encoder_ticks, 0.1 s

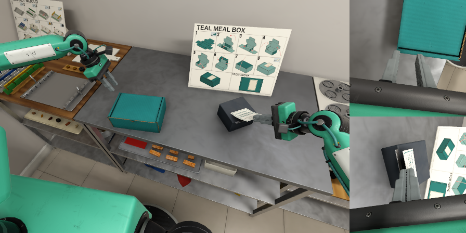R joints 119 98 -118 113 -62 52 -120, 512 -452 1003, 51 56 -65, 59 32 74, 0. L joints 103 42 -101 98 -68 71 -39, 603 141 1002, -2 -34 -94, -100 2 1, 27. Torso joints 592. Base. Camera 102 -235 1521, 58 13 -80, 17 -99 -3
3400,3162,709,3331,1339,2639,685,0,3221,2527,898,3161,1275,2855,1605,27,592,0,0,2048

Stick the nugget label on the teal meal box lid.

3391,3137,751,3408,1257,2607,855,0,3219,2524,898,3154,1276,2858,1601,0,592,0,0,2048
